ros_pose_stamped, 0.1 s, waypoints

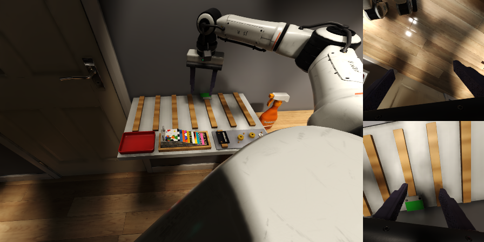R 482 -466 95, 4 -5 -100, 81 58 0, 68. L 405 245 255, 0 0 -100, 0 100 0, 128. Base. Head -40 46. Camera 131 -52 457, 53 -45 -72, -65 -76 0
right_pose: {position: {x: 0.4815, y: -0.4663, z: 0.0947}, orientation: {x: 0.458, y: 0.889, z: -0.014, w: 0.028}}
right_gripper: {position: 0.0684}
left_pose: {position: {x: 0.4050, y: 0.2453, z: 0.2549}, orientation: {x: 0.000, y: 1.000, z: 0.000, w: 0.001}}
left_gripper: {position: 0.1280}
base: {forward: 0.0000, left: 0.0000, turn_left: 0.000}
head: {pan: -0.706, tilt: 0.801}

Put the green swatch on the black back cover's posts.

right_pose: {position: {x: 0.4894, y: -0.4924, z: 0.0796}, orientation: {x: 0.401, y: 0.915, z: -0.017, w: 0.036}}
left_pose: {position: {x: 0.4053, y: 0.2454, z: 0.2544}, orientation: {x: 0.000, y: 1.000, z: 0.000, w: 0.000}}
base: {forward: -0.0001, left: -0.0003, turn_left: 0.001}
